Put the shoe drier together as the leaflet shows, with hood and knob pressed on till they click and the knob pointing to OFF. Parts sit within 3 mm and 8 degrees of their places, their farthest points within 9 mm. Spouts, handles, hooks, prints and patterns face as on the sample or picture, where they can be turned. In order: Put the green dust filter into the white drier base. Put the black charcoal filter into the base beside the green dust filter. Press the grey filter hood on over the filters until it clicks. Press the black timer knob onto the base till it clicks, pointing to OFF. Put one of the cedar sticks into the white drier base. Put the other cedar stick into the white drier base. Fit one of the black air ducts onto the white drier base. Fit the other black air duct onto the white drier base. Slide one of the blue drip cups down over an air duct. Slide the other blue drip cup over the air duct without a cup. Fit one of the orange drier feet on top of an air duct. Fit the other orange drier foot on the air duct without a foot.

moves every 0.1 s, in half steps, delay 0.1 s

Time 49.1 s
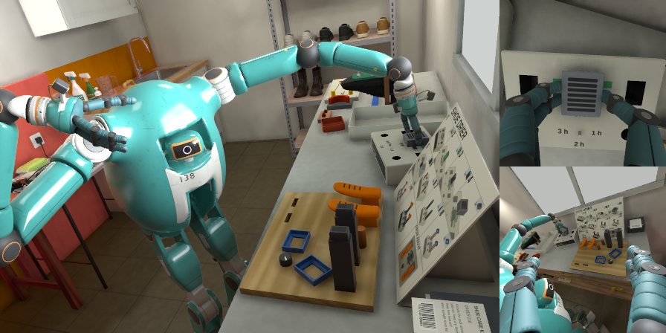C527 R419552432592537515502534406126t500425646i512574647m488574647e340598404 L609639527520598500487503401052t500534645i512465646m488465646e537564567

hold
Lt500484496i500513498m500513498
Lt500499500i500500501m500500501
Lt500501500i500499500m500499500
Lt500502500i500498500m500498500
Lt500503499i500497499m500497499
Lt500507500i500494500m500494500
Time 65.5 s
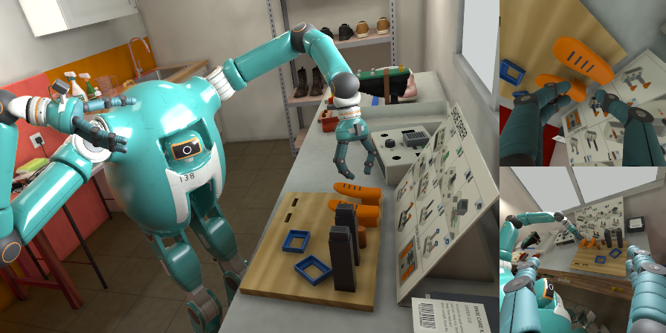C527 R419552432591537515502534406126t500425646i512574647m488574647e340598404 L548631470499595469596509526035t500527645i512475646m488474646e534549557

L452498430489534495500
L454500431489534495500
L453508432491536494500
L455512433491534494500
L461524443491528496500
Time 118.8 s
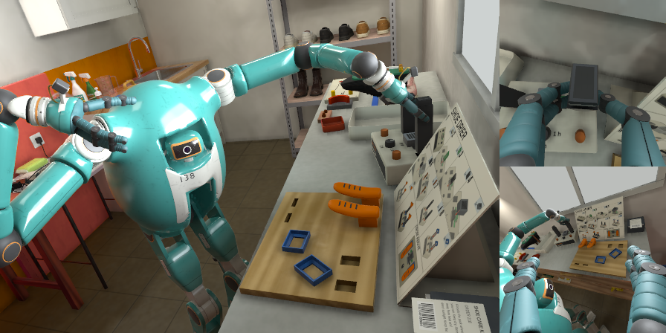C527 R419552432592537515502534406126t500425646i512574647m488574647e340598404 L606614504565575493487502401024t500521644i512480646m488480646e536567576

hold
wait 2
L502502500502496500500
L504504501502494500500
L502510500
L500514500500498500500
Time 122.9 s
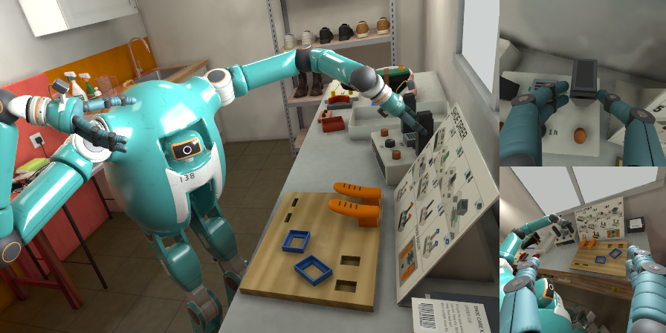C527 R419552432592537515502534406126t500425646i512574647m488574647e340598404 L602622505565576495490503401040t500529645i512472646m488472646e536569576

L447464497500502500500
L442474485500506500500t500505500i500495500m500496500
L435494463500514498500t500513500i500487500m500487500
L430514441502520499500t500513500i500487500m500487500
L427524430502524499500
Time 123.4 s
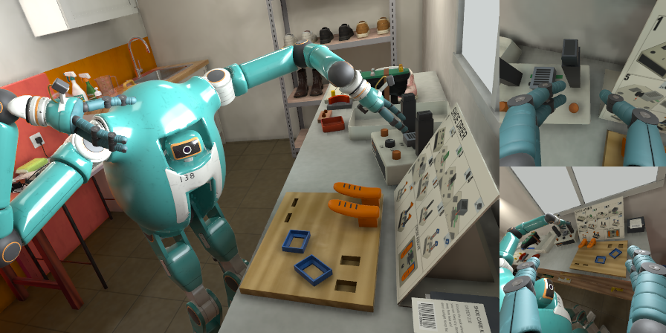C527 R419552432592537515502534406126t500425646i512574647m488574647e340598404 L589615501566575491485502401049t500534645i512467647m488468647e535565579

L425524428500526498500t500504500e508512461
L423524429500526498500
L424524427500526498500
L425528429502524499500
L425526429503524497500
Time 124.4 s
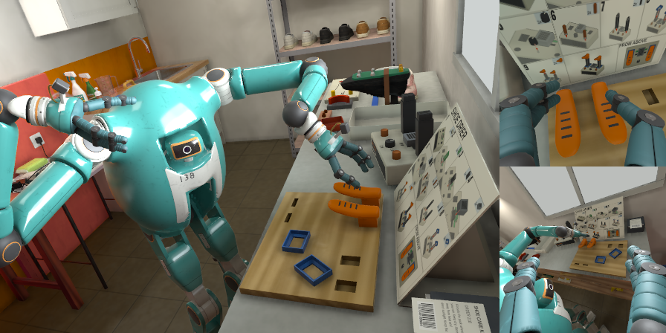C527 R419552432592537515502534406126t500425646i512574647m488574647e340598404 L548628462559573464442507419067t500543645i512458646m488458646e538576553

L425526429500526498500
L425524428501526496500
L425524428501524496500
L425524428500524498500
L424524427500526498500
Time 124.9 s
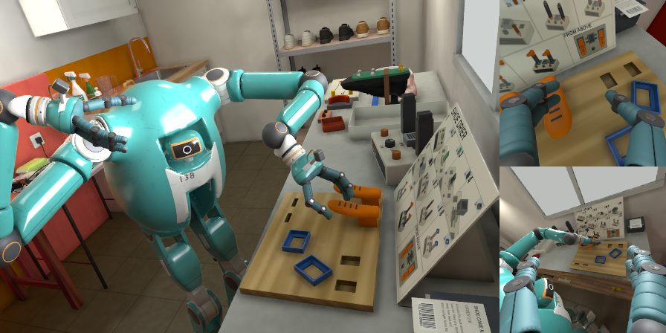C527 R419552432592537515502534406126t500425646i512574647m488574647e340598404 L525635440550571451424510436067t500543645i512458646m488458646e533583535

L425524429500526498500
L427526430500526498500
L433528438500522498500e469512445
L445528449500518498500
L464526464500512498500
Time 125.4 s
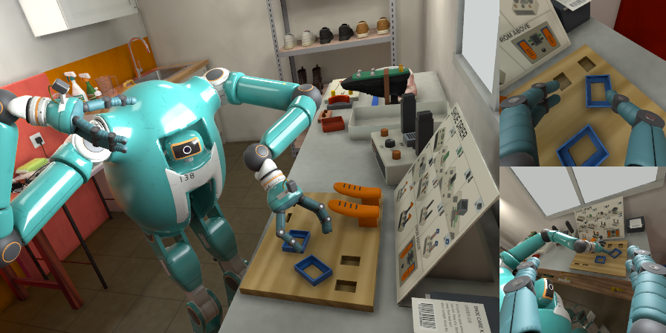C527 R419552432591537515502534406126t500425646i512574647m488574647e340598404 L505642422539571442412512455067t500543645i512458646m488458646e525588518

L480524481500508500500
L492516492
hold
hold
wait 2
L499510498
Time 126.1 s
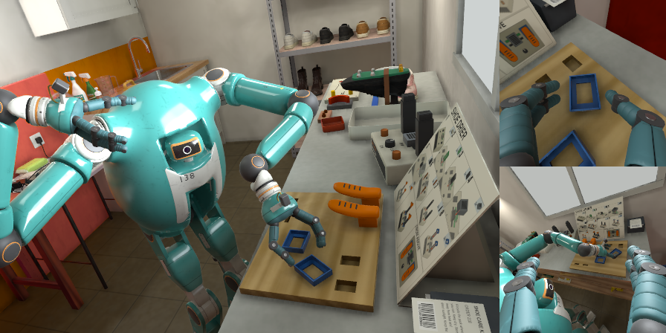C527 R419552432592537515502534406126t500425646i512574647m488574647e340598404 L502646418537571440410512459067t500543645i512458646m488458646e522590513

L499522496t500499500i500501500m500501500
L501530494500502500500t500495500i500503500m500503500
L504530493t500499500i500501500m500501500
L504526493i500501500m500501500
L503520495t500501500
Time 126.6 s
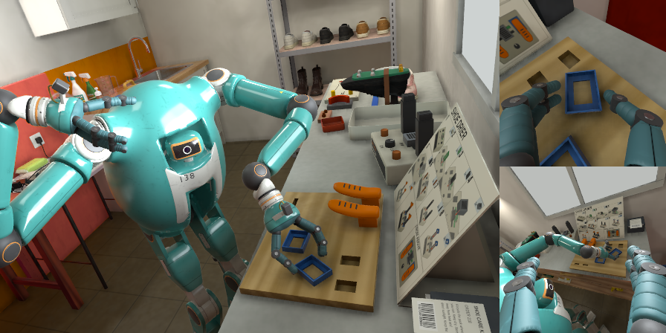C527 R419552432592537515502534406126t500425646i512574647m488574647e340598404 L502653416536571440409512460063t500540645i512460646m488460646e520593513

L501512496
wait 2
Lt500496500i500504500m500504500
Lt500495500i500505500m500505500
Lt500495500i500505500m500505500
Li500502500m500502500
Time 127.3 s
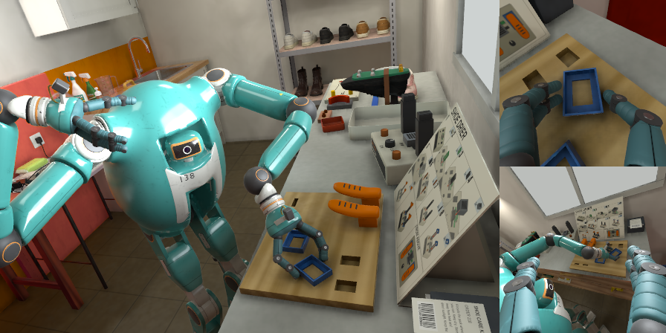C527 R419552432592537515502534406126t500425646i512574647m488574647e340598404 L502655416536571440409512460059t500538645i512462647m488462646e519595512

Lt500488498i500509499m500509499
Lt500496500i500503500m500503500
Lt500491498i500507499m500508499
Lt500489498i500506499m500511498
L500496500t500493499i500503500m500508499
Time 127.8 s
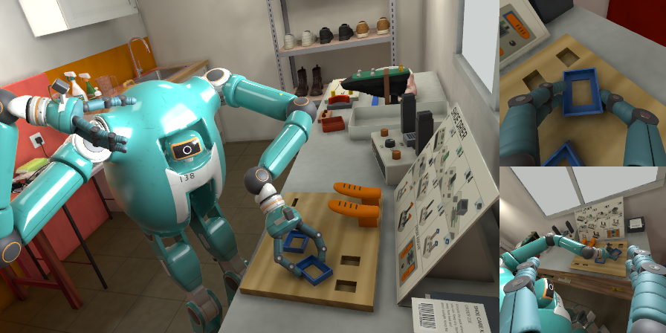C527 R419552432592537515502534406126t500425646i512574647m488574647e340598404 L502655416536571440409512460049t500533645i512469646m488464647e520595512

L500482500i500501500m500509499
L500462500t500497499i500499500m500508499
L501436502t500498500i500498501m500507500
L506422510502498500500t500499500i500497501m500506500
L524418529500494500500m500505499
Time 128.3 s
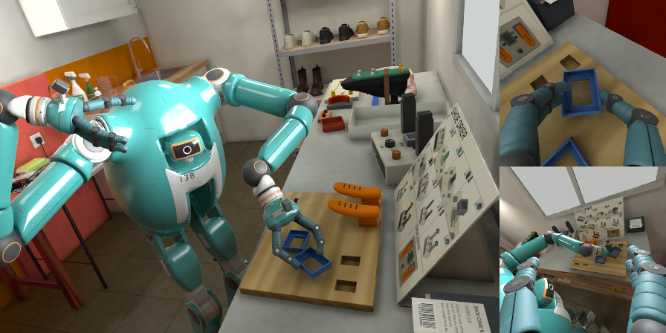C527 R419552432592537515502534406126t500425646i512574647m488574647e340598404 L502649416536571439409512460047t500533645i512472646m488464647e521591513

L541428552500490500500t500498500i500498500m500504499
L555446569500486500500t500498500i500498500
L563460578500484500500
L566472581502484500500t500498500
L566478581502484500500m500503500
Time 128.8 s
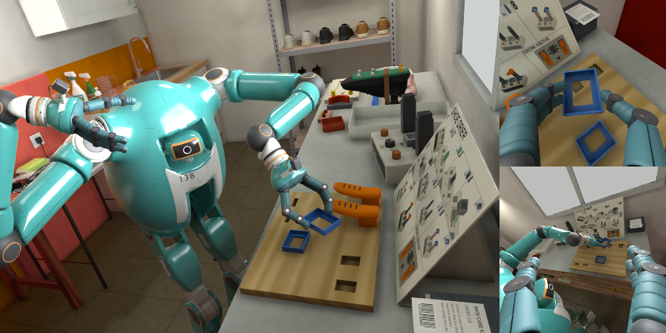C527 R419552432592537515502534406126t500425646i512574647m488574647e340598404 L512631428541571443413512452050t500534646i512469647m488465647e530580525

L566480583500484500500e526474579
L568480583500484500500i500499500e523472582
L566480583500484500500e516474582
L566482583502482499500t500499500e512476583
L566478583500482498500e506474584
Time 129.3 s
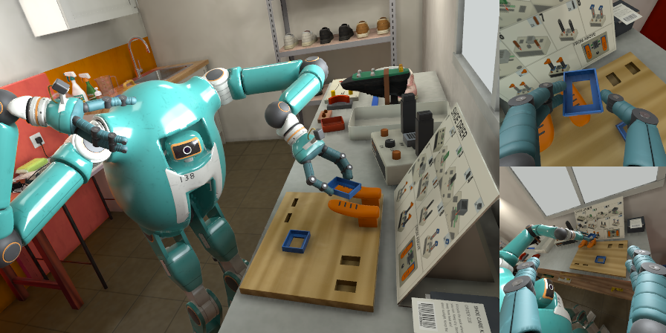C527 R419552432592537515502534406126t500425646i512574647m488574647e340598404 L532624453549571450422512439051t500534646i512468647m488464647e537574547

L566480583500484500500e501474585
L566482583500484500500e495474583
L568480583500482500500
L568478583502482500500
L566480583502484500500
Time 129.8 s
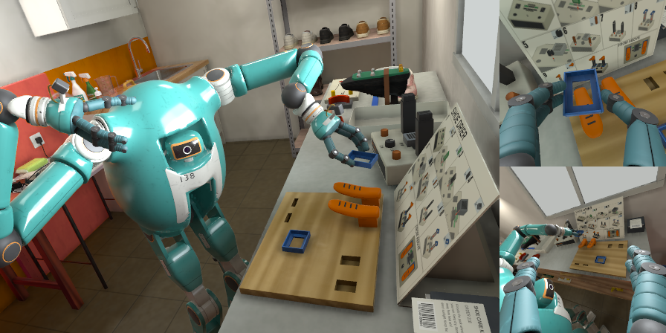C527 R419552432592537515502534406126t500425646i512574647m488574647e340598404 L550618475557571459433512427051t500535646i512468647m488465647e537567570

L566480583500484498500
L566480583500484498500
L566480581500484500500
L566480583500484500500
L568478583500482500500
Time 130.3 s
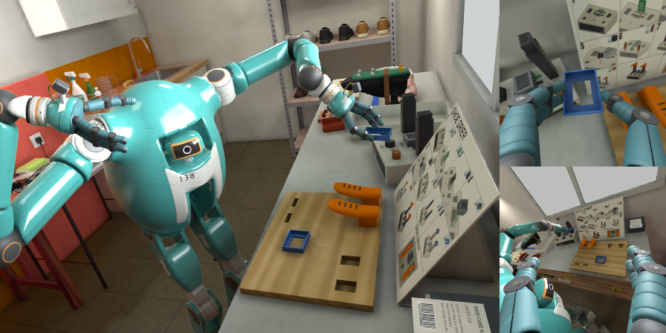C527 R419552432592537515502534406126t500425646i512574647m488574647e340598404 L566613496562571467443513419051t500535646i512468647m488465647e531560590

L566480583500482500500
L566480581500484500500
L566480581500484500500
L566478583500484498500
L566480583500484498500
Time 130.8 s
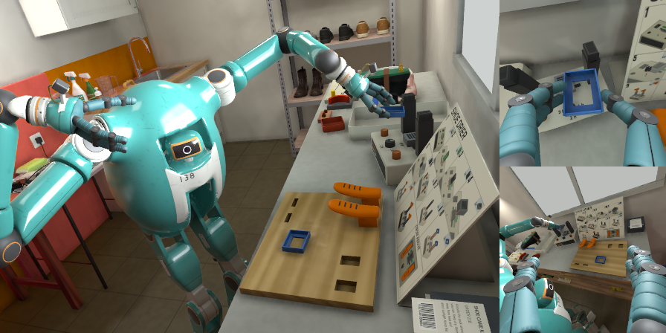C527 R419552432592537515502534406126t500425646i512574647m488574647e340598404 L586607520567571478458512410051t500535646i512468647m488465647e523554602

L566482583500484500500
L564482580500484500500
L559488575500484500500
L552494565502486500500
L538504545502490500500
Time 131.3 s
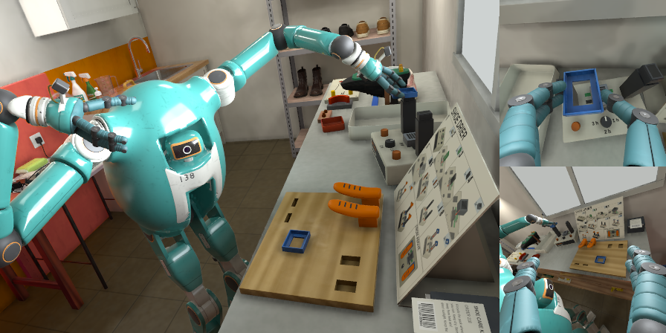C527 R419552432592537515502534406126t500425646i512574647m488574647e340598404 L602603540570571487470513405051t500535646i512468647m488465647e518551607

L520512526500494498500
L507510512
hold
hold
L500500498
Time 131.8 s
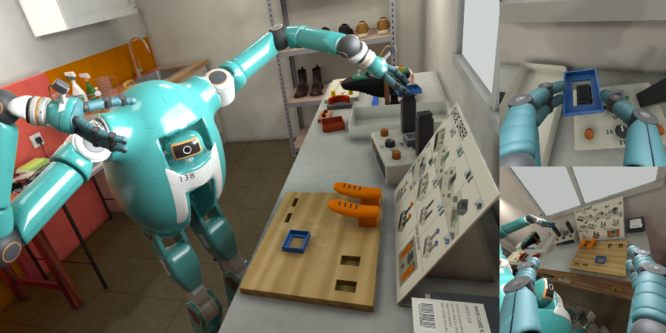C527 R419552432592537515502534406126t500425646i512574647m488574647e340598404 L609604549571570493476514404051t500535646i512468647m488465647e518551608

hold
hold
hold
L500502500497500495500
L500508500496502493500
L498512500498502493500
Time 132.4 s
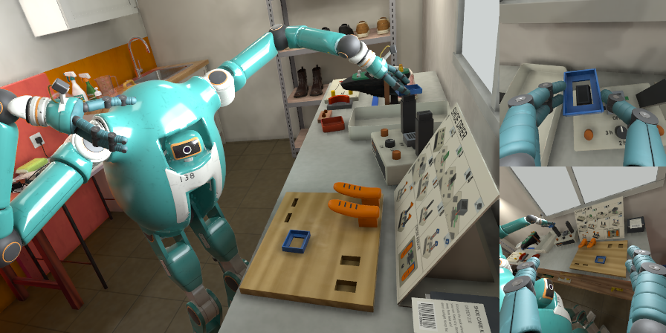C527 R419552432592537515502534406126t500425646i512574647m488574647e340598404 L610604549572569492477513404051t500535646i512468647m488465647e518551608

L498514500497502495500
L500516500
L500518500
L500522500
L500524500
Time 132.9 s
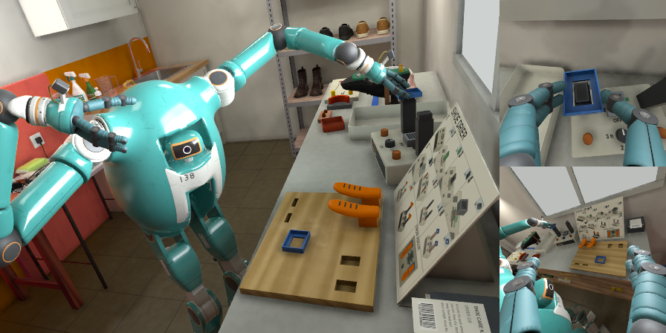C527 R419552432592537515502534406126t500425646i512574647m488574647e340598404 L609608549574567489476512404051t500535646i512468647m488465647e517551608

L500524498
L500524498
L500536500
L500548500
L500558500
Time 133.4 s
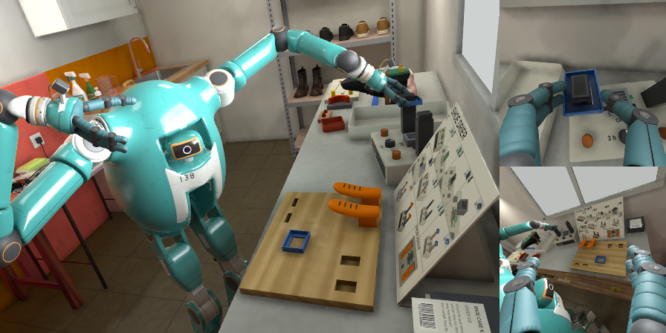C527 R419552432592537515502534406126t500425646i512574647m488574647e340598404 L609615549574567489476512404051t500535646i512468647m488465647e518553608

L500562500
L500564500e517516484
L500564500e516520485
L502552499500500498500e514518487
L500548502
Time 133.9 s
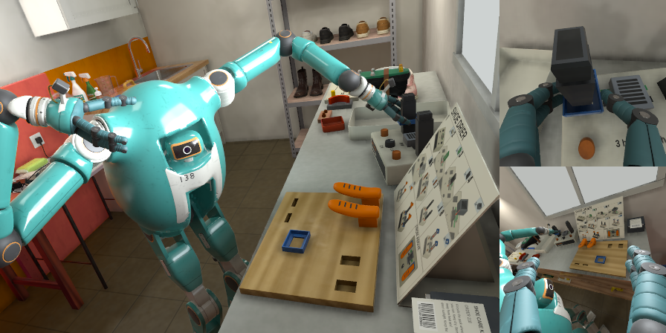C527 R419552432591537515502534406126t500425646i512574647m488574647e340598404 L609632549574567489475512404051t500535646i512468647m488465647e522558604

L500536500t500498499
L500528500
L500514500
hold
hold
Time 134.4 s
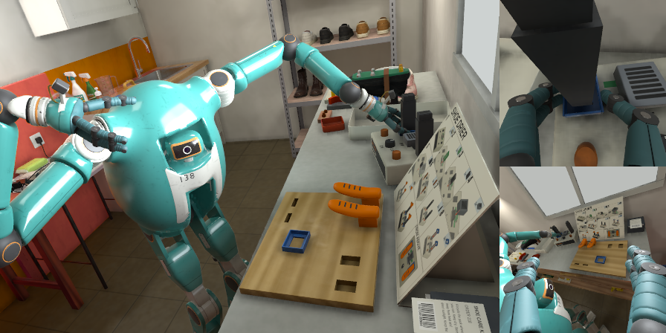C527 R419552432592537515502534406126t500425646i512574647m488574647e340598404 L609641549574566490476512404051t500535645i512468647m488465647e524561602

hold
Lt500499500m500502500
Lt500501500m500500501
Lt500502500i500498500m500498500
Lt500503500i500497500m500497500
Lt500504500i500495500m500496499
Lt500504500i500494500m500497500
Lm500499500
hold
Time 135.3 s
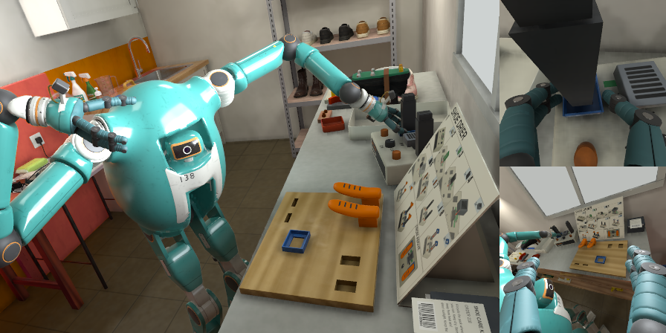C527 R419552432592537515502534406126t500425646i512574647m488574647e340598404 L609641549574566490476512404058t500538645i512464647m488461647e524561602

L494494500
L483482504
L472464505
L467448506
L474430504t500503500i500497500m500497500
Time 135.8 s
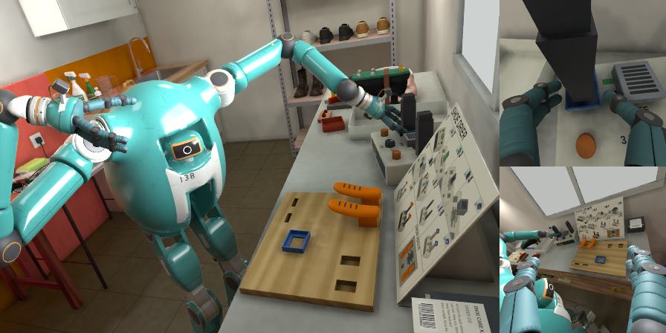C527 R419552432592537515502534406126t500425646i512574647m488574647e340598404 L606637550574566490476512404062t500540645i512461647m488461647e522559605

L487410501
L494398499500502500500
L492396492500504500500
L479404478500512500500
L458420461502522500500
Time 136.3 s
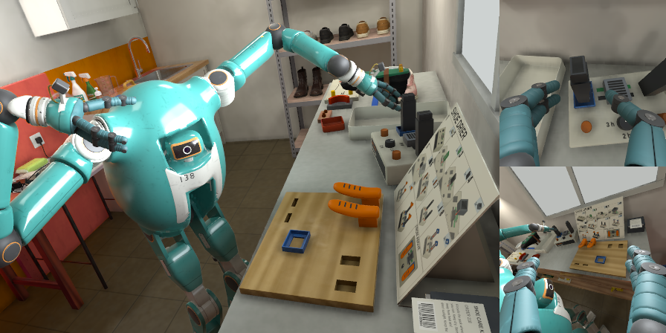C527 R419552432592537515502534406126t500425646i512574647m488574647e340598404 L602613549574566489474512404067t500543645i512458647m488458647e514550611

L443450447502530500500
L436482434502534500500
L431506429500536500500
L429518429500538500500
L431522431502538500500
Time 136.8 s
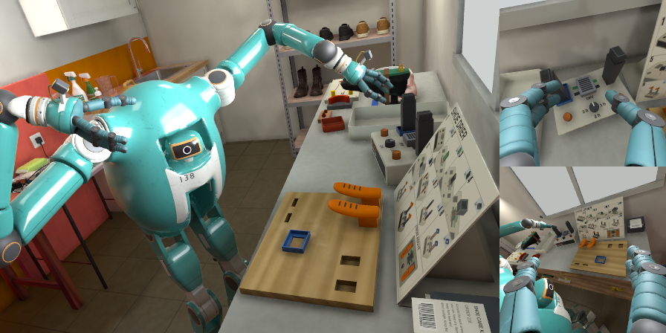C527 R419552432592537515502534406126t500425646i512574647m488574647e340598404 L589602536569567473453513413067t500543645i512458646m488458647e510546614

L429526430502538500500
L429526429501538502500
L431526429501538502500
L431524429502538500500
L431524431502536500500
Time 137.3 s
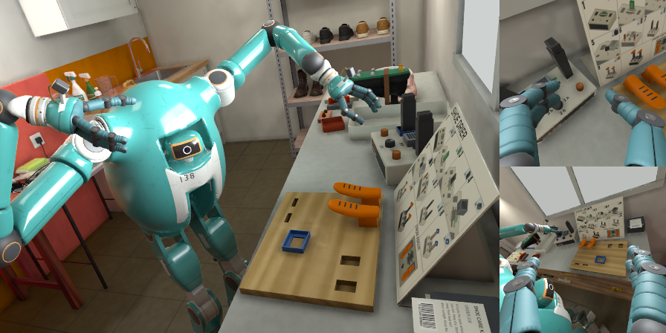C527 R419552432592537515502534406126t500425646i512574647m488574647e340598404 L567609515553568449423514437067t500543645i512458646m488458647e513547612

L431524429500536502500
L429526429500538502500
L431526429502538500500
L429524429502538500500e538526456
L430524427502538500500e539526450
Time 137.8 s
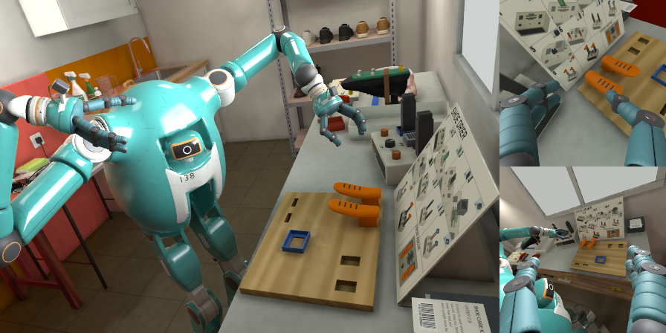C527 R419552432592537515502534406126t500425646i512574647m488574647e340598404 L548615495533569435407514467067t500543645i512458646m488458647e521554604

L430522427502538500500e539528444
L431528429501536502500e538534439
L431522429500536502500e534530438
L431524429502538500500
L432522427502538500500
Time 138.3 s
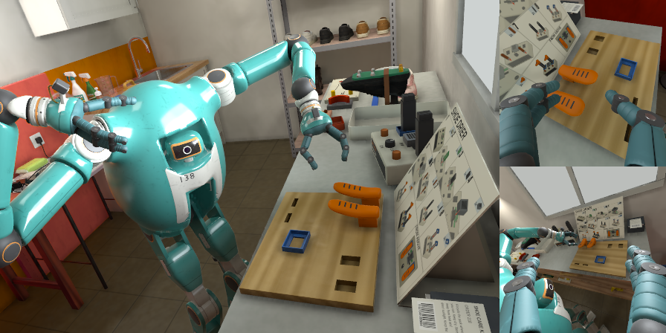C527 R419552432591537515502534406126t500425646i512574647m488574647e340598404 L528622476508570429401513501067t500543645i512458646m488458647e531562589

L432526427502536500500
L432528427502536500500
L431536429501536502500
L435546432500534502500e508534411
L448558446500528500500
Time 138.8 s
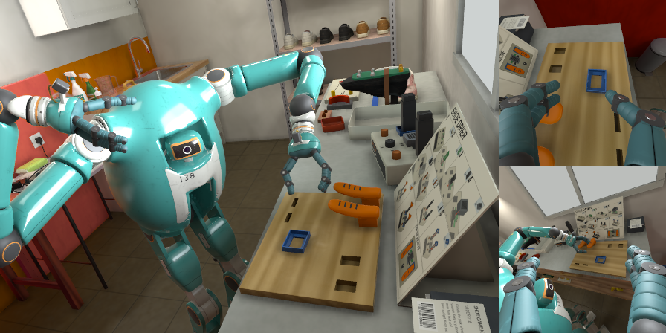C527 R419552432591537515502534406126t500425646i512574647m488574647e340598404 L509630456483571432407512535067t500543645i512458646m488458647e538572566

L463566460500520500500
L479564478500512500500
L492548492
L499528498
hold
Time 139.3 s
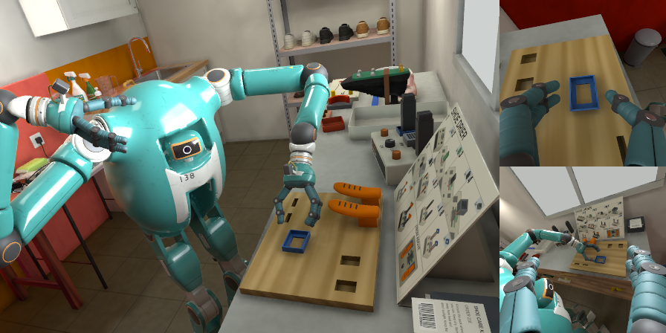C527 R419552432591537515502534406126t500425646i512574647m488574647e340598404 L500645447472571435414512550067t500543645i512458646m488458647e537581553

hold
hold
L501500502
hold
L500500500
hold
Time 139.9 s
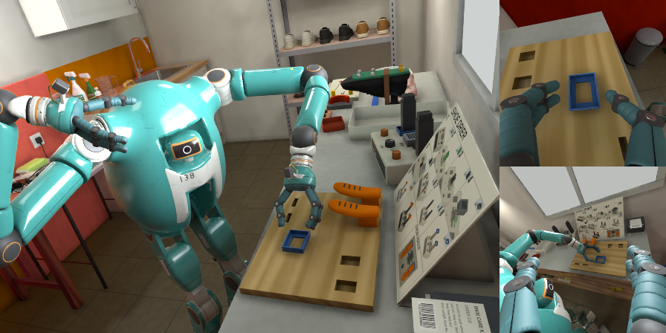C527 R419552432592537515502534406126t500425646i512574647m488574647e340598404 L500646447472571435414512550067t500543645i512458646m488458647e537582553

hold
L499510498
L497522495502500500500
L498530493t500496500i500503500m500503500
L498530491t500498500i500501500m500502500
L498526493t500495500i500504500m500504500
